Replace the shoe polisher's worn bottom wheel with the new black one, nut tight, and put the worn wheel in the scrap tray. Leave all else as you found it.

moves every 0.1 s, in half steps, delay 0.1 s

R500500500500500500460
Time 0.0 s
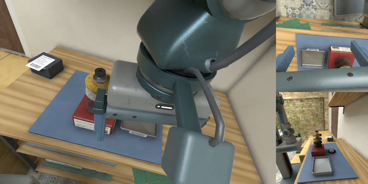C544 R512555278501600500400501497110e429493250

R496502509500506500460
R490504522500516500460
R484508538501524502479
R479510550501532502500
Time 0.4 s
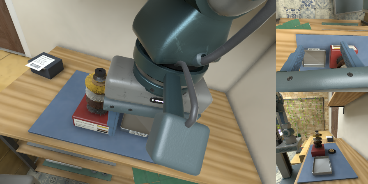C544 R511556282500600500400500507060e428493250

R477512557498538501500
R475512558498538501500
R477514557500538500500
R477514557500538500500
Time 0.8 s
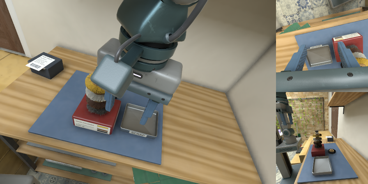C544 R506558293500600500405500531060e429493252

R477512557500538500500
R477512557500538500500
R477512557500538500500
R477512557500538500500
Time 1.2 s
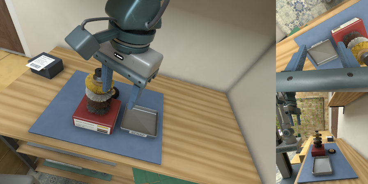C544 R502561305500600500417500556060e429494256

R475512558500538500500
R475512558500540500500
R477512557500540500500
R477512557500538500500
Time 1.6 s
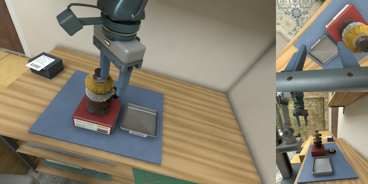C544 R496563318500600500437500578060e429494262

R477512557502538499500
R477512557502538499500
R477512557500538500500
R477514557500538500500
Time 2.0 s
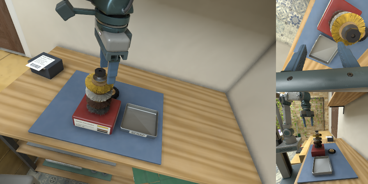C544 R492566330500600500461500592060e428495269

R477512557500538500500
R477512554500536500500
R482510547500530500500
R488508533500522500500
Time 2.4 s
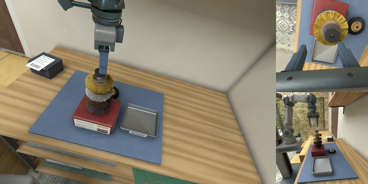C544 R487569342500600500487500599060e427497277

R493504519500514500500
hold
R498500501
hold
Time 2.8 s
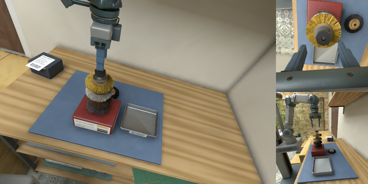C544 R485569345500600500496500600060e427498281

hold
R500508500502494499500
R498522501502484499500
R494534501500476500500
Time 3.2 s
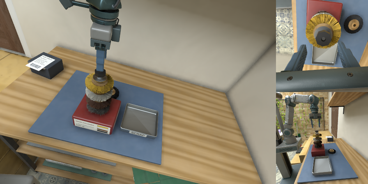C544 R485571346500600500492500600060e427498281

R493542504500472500500
R495542503500478500500
R498538501500488500500
R500528500
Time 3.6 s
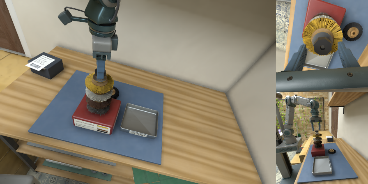C544 R484579346500600500476500597060e427499282

R500516500
hold
R500500500
R500500500500500500460
R500500500500500500460
R500500500500500500460
hold
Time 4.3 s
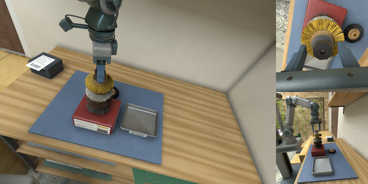C544 R484582346500600500475500597060e427499283

hold
R500500500500500500465
R501500497500490500500
R499500498500452500500
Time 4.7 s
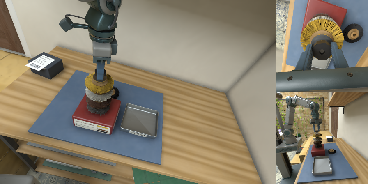C544 R484582346500600500475500597035e427499283

R499498498501412502500
R500498500501390502500
R500498500501386502500
R500498500501388502500
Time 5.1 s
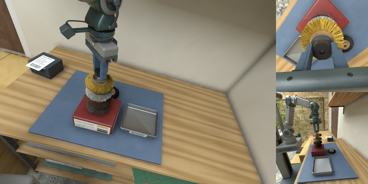C544 R484582346500600500422500563035e430499282

R500498500501390502500
R498498501499390503500
R498498501499388503500
R497498499499388503500
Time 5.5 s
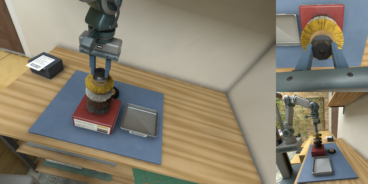C544 R485582346500600500400500498035e431499281

R497496499499388503500
R497496499499390503500
R497496499499390503500
R496496500499388503500
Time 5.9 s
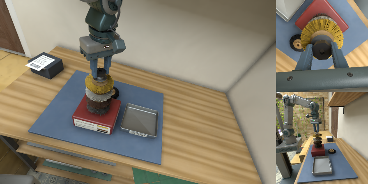C544 R485582346501600500433501426035e433498279

R494496499499388503500
R494496499498388501500
R496496498498394501500
R496496498498414501500
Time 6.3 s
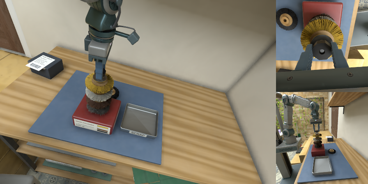C544 R485582347501600500508500400035e434498278

R495496496498440501500
R495496496498468501500
hold
hold
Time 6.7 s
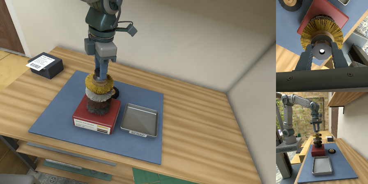C544 R485582347501600501553500415035e435498277

R495496496498500501515
hold
hold
R500500500498502501500
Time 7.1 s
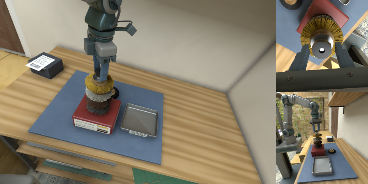C544 R484582346500600500553500415050e435498277

hold
R500500500500530500500e493502507
R501500502500572500500
R501500502500602500500
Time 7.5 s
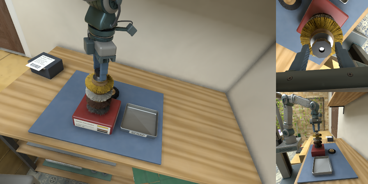C544 R484581346500600500546500411050e435498278

R500500500499612498500
R499500498497612499500
R500500500500612500500
R501502502500612500500
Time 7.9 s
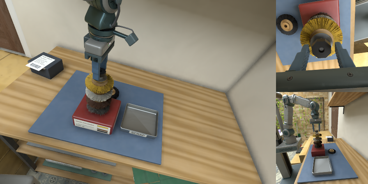C544 R484581346500600500471500404050e433499279

R502500499500612500500
R500500500500612500500
R500500500499612498500
R500500500497612499500
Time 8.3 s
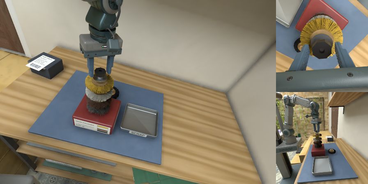C544 R485582346500600500410500456050e432499280

R498500501500612500500
R500500500500612500500
R501500497500612500500
R500500500500612500500
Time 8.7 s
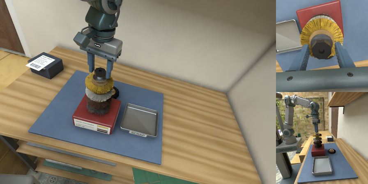C544 R484582346500600500407500536050e430499281

R500502500500612500500e484502512
R500500500500612500500
R500500500497612499500
R500500500497612499500
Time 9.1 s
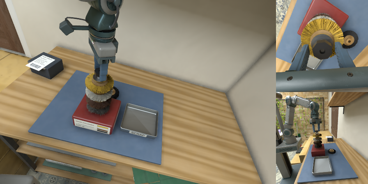C544 R484582346500600501463499593050e427499284

R500500500500612500500
R500500500502612499500
R500500500499612498500
R500502500499596498500
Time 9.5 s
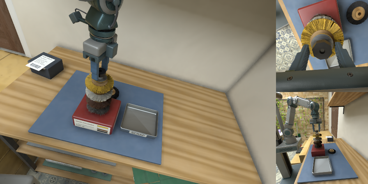C544 R484582346500600501543499591050e425500286

R500500500500574500500
R502500499500546500500
R500500500500520500500
hold
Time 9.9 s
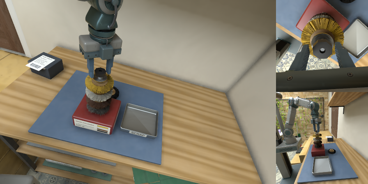C544 R485582346500600500584500554050e422501288

R500500500500500500460
R502500499500498500460
R500500500500498500462
hold
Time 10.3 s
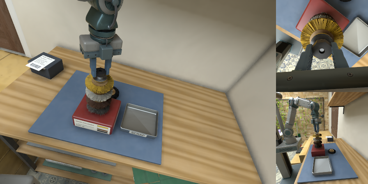C544 R485582346500600500585500553035e422501288

hold
R500500500500472500500
R500500500500428500500
R498500501501398502500
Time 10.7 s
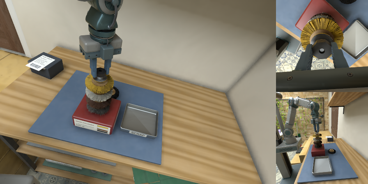C544 R485582346501600500576500564035e423501288

R498498501501388502500
R497498499501388502500
R497498499501388502500
R497498499501388502500
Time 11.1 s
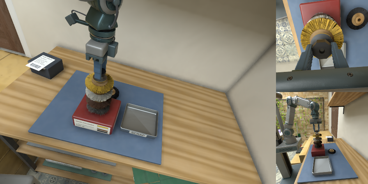C544 R485582347501600500506500600035e426500285

R497498499499388503500
R497498499499388503500
R497498499499388503500
R497498499499388503500
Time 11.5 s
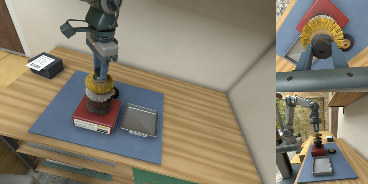C544 R485582347501600501431500573035e429499282

R499498498499388503500
R499498498499388503500
R499498498499388503500
R499496498499388503500
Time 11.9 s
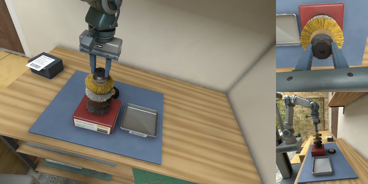C544 R485582347500600501400500499035e431499281

R499496498498388501500
R499496498498388501500
R499496498499388503500
R499496498498388501500
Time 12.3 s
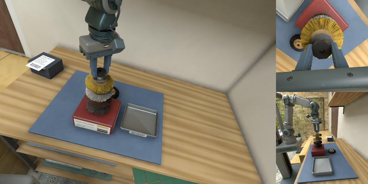C544 R485582347500600500432501426035e433498279

R499496498498386501500
R499496498498388501500e503500501
R499496498498388501500
R500496500498402501500
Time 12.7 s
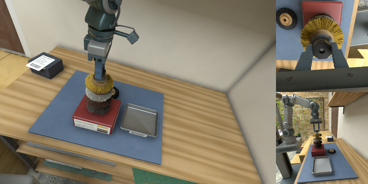C544 R485582346501600500508500400035e434498278

R500496500498424501500
R500496500498454501500
R500496500498480501500
hold
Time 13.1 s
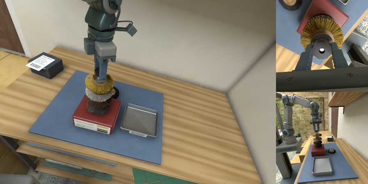C544 R485582346500600500553500415035e435498278

hold
R500496500498500501515
hold
hold
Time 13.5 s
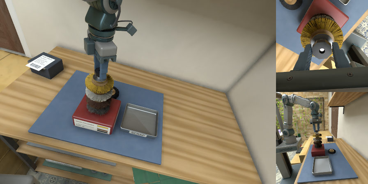C544 R485581347500600500553500415050e435498278

hold
R499502498500512500500
R499500498500550500500
R499500498500590500500
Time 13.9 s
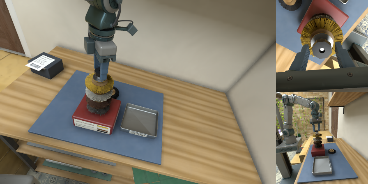C544 R484581346500600500547500412050e435498278

R500500500499608498500
R500500500499612498500
R500500500500612500500
R500502500500612500500
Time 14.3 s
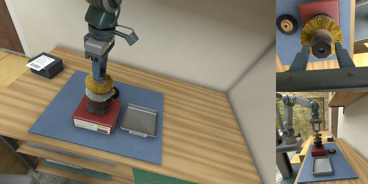C544 R484581346500600500462500408050e433498279

R500502500498612501500
R498500501500612500500
R500500500500612500500
R500500500500612500500
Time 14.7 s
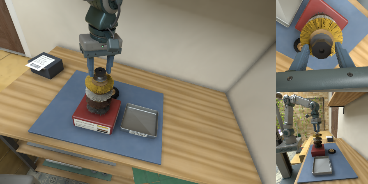C544 R484581346500600500410500456050e432498280

R500500500499612498500
R500500500499612498500e486502511
R500500500500612500500
R500500500500612500500
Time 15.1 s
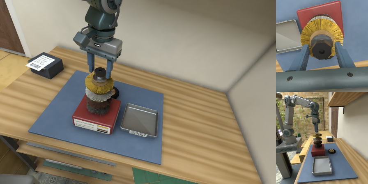C544 R484582346500600500411500545050e429499282

R502500499500612500500
R500500500500612500500
R500500500500612500500
R500500500498612501500
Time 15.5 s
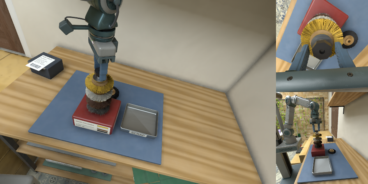C544 R484582346500600501462499593050e428499283

R500500500500612500500
R500500500499612498500
R500500500499612498500
R500500500500608500500e481508519
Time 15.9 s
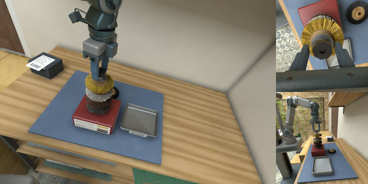C544 R484582346500600500542500591050e425500285

R500500500500586500500
R500500500500560500500
R502500499500532500500
hold
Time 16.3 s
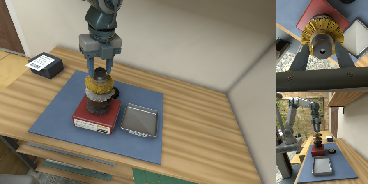C544 R484582346500600500584500554050e422501288

R500500500
R500500500500500500460
R500500500500500500460
R500500500500500500460
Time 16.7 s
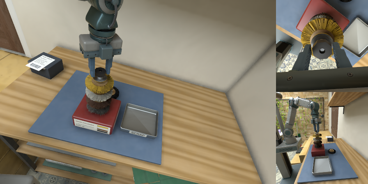C544 R485582346500600500585500552035e422501288

R500500500500498500490
R500500500500488500490
R500500500500450500490
R500500500500410500500
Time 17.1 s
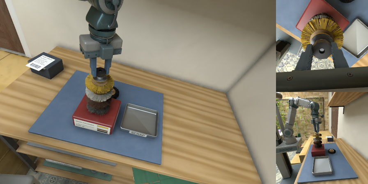C544 R485582346500600500581500559035e422501288

R500500500500392500500
R498500501501388502500
R497498499501388502500
R497498499501388502500
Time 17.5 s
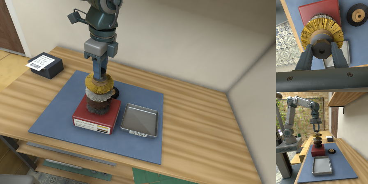C544 R485582347500600500516500599035e426500285

R497498499501388502500
R497498499501388502500
R497498499501388502500
R499498498499388503500
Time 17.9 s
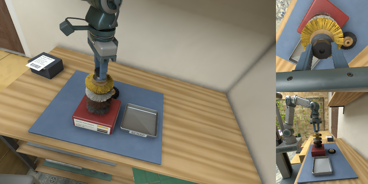C544 R485582347501600500439500579035e428499283

R499498498499388503500
R499498498501388502500
R499498498499388503500
R499498498499388503500
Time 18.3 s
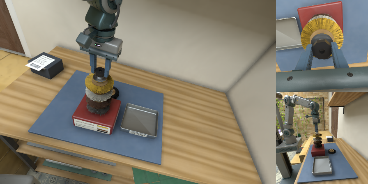C544 R485582347500600500400500509035e431499281

R499496498499388503500
R499496498499388503500
R499496498499388503500
R499496498499388503500
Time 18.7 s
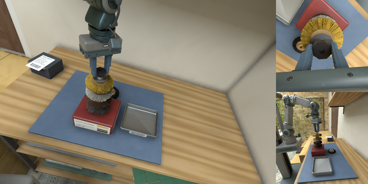C544 R485581347501600500425501434035e432498280

R499496498499388503500
R499496498499388503500
R499496498499388503500
R499496498499392503500
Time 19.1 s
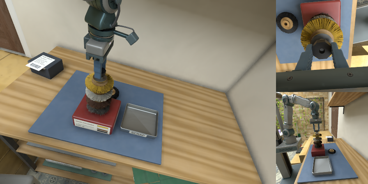C544 R485581346501600500497500400035e434498278

R499496498498412501500
R500496500498438501500
R500496500498468501500
hold
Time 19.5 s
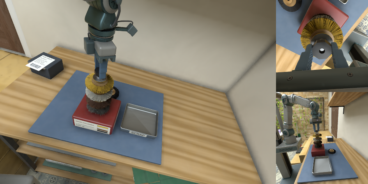C544 R485581346501600500552500414035e435498277

hold
R500496500498500501515
hold
R499498498
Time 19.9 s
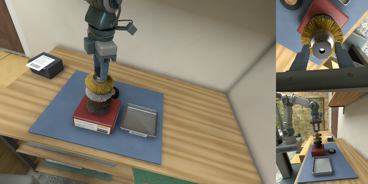C544 R485581347500600501553500415050e435498277

hold
R499502498498510501500
R500500500500550500500
R500500500500590500500
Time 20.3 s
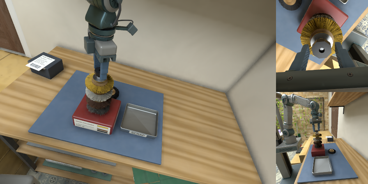C544 R485581346500600500547500412050e435498277

R499500498499610498500
R500502500497612499500e487502510
R500502500500612500500
R498500501500612500500
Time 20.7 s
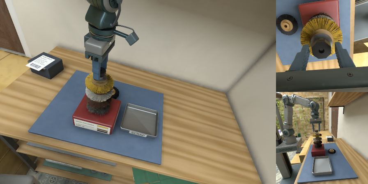C544 R485581346500600500471500404050e434498279

R500498500500612500500
R500500500500612500500
R500502500497612499500
R500500500497612499500
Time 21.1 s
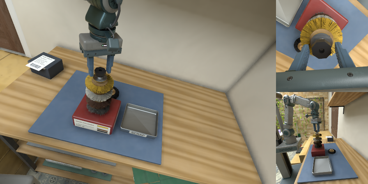C544 R484581346500600500410500456050e432499280

R500500500500612500500
R500500500500612500500
R500500500500612500500
R501500502499612498500
